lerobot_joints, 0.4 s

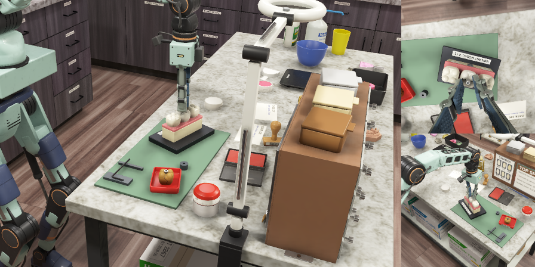R joints 0 46 2 65 -2 68 -11, 659 10 122, 2 0 -100, -22 97 -1, 22. Torso joints 395. Base. Camera 1164 -1109 701, -33 81 -48, 92 40 5
{"j1.pos": 0.1, "j2.pos": 46.1, "j3.pos": 2.1, "j4.pos": 64.7, "j5.pos": -1.9, "j6.pos": 67.8, "j7.pos": -10.9, "grip.pos": 16, "t1.pos": 394.5, "forward.pos": 0.0, "left.pos": 0.0, "turn_left.pos": 0.0}

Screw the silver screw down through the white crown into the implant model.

{"j1.pos": 5.7, "j2.pos": 46.9, "j3.pos": 12.6, "j4.pos": 64.3, "j5.pos": -10.1, "j6.pos": 68.8, "j7.pos": -56.8, "grip.pos": 16, "t1.pos": 394.5, "forward.pos": -0.2, "left.pos": 0.1, "turn_left.pos": 0.0}
